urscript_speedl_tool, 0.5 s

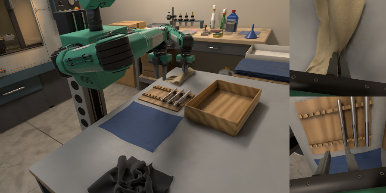R 58 376 892, 0 100 -1, 80 0 -61, 34. L 241 479 1181, 1 100 0, 82 -1 -57, 4. Base. Camera 514, -3 48 88, 100 6 0

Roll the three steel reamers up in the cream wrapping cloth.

speedl(in_tool([0.000, 0.000, 0.000, 0.00, 0.00, 0.00]), a=5) # right
rq_move(177) # right
speedl(in_tool([0.000, 0.003, -0.014, 0.00, 0.00, 0.00]), a=5) # left
rq_move(255) # left
set_base([0.000, 0.000, 0.000])
